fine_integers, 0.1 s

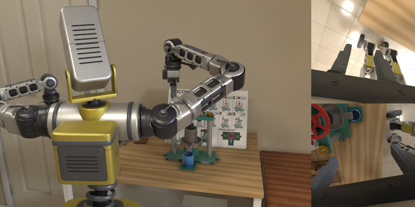R 381 -241 342, 0 0 -100, -100 -2 0, 100. L 331 270 217, 0 0 -100, 9 -100 0, 44. Base. Camera -911 -293 720, 95 10 -30, 9 -100 -3
38074,-24120,34225,22397,-22014,-47,10046,33057,26984,21678,31336,1470,18,4387,0,0,0

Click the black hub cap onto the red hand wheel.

done
